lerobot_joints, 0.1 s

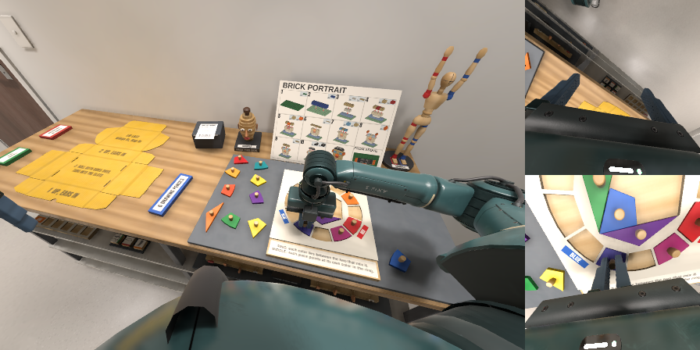R joints 48 51 -66 120 -117 94 88, 368 -208 49, 0 -2 -100, -44 -90 2, 11. L joints 114 80 -103 114 -82 98 -146, 375 384 242, 0 0 -100, 0 100 0, 110. Torso joints 404. Base. Camera 108 -19 534, 69 -17 -71, -24 -97 0
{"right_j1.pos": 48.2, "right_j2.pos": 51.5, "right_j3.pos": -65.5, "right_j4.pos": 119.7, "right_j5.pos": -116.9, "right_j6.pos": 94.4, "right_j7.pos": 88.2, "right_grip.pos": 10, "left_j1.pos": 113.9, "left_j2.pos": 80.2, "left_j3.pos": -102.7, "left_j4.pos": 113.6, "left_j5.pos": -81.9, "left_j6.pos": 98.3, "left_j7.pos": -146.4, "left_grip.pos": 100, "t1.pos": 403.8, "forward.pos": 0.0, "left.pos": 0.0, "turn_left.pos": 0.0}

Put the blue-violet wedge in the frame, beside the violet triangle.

{"right_j1.pos": 48.1, "right_j2.pos": 51.6, "right_j3.pos": -65.5, "right_j4.pos": 119.7, "right_j5.pos": -117.1, "right_j6.pos": 94.2, "right_j7.pos": 88.1, "right_grip.pos": 0, "left_j1.pos": 113.9, "left_j2.pos": 80.2, "left_j3.pos": -102.7, "left_j4.pos": 113.6, "left_j5.pos": -81.9, "left_j6.pos": 98.3, "left_j7.pos": -146.4, "left_grip.pos": 100, "t1.pos": 403.8, "forward.pos": 0.0, "left.pos": 0.0, "turn_left.pos": 0.0}
